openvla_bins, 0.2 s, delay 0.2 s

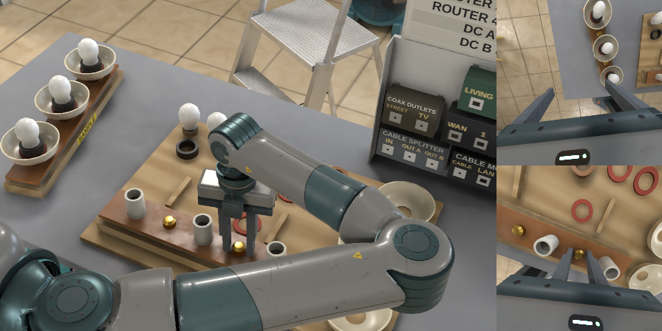R -17 146 1262, 1 72 70, 98 14 -16, 33. L -586 -318 1355, 1 72 70, 90 29 -31, 128. Base. Camera 1917, -1 -72 -70

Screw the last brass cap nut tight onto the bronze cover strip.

128 128 128 128 134 134 24 128 128 128 128 128 128 255 128 128 128
